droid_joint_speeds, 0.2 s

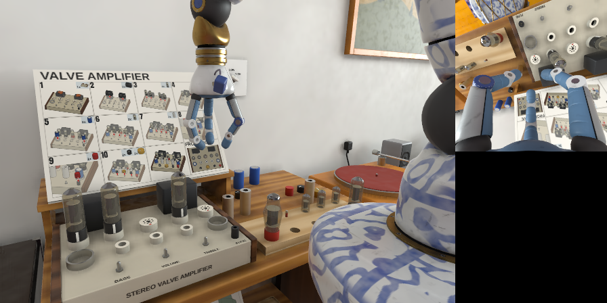R joints -47 13 -19 110 4 57 -17, 431 198 1026, 0 -1 -100, 73 68 0, 39, tips 0 -28 146, 24 14 146, -24 14 146. Torso joints 547. Base. Camera -84 456 1151, 84 -48 -25, -49 -87 1

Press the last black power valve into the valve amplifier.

[0.06, -0.34, -0.36, 0.58, -0.02, -0.26, 1.28, 0.72, 0.000, 0.000, 0.000, 0.000, 0.000, 0.000, 0.000, 0.000, 0.000, 0.000, 0.000, 0.000, 0.00]
